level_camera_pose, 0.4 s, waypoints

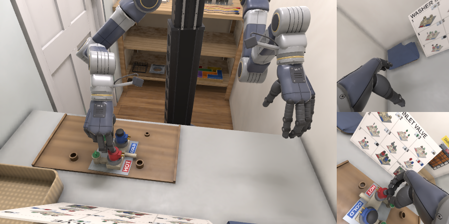R -156 542 455, 1 100 0, -1 0 -100, 18, tips 15 30 124, 25 62 125, 6 63 125, -10 42 56, -22 41 51. L 298 401 438, -1 100 -2, -14 1 99, 96, tips 15 12 123, 21 -106 124, 4 -106 125, -13 -107 122, -28 -104 102. Base. Camera 657, 3 67 74, 100 -4 0
R461636364501600500499500400018t500500500i500500500m500500500r500500500l500500500 L575600360499600498486501599096t500500500i500500500m500500500r500500500l500500500 B500500500

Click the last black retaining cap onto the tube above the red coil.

R462636364501600499500499400003t503521493i498489496m500491496 L574600360
